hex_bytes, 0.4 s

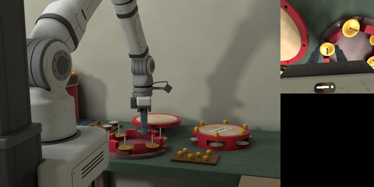R 7 351 1369, 1 100 1, 4 1 -100, 45. Base. Camera 397, 0 16 99, 100 2 0

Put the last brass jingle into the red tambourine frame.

7FF7FE86580080080074D800800800
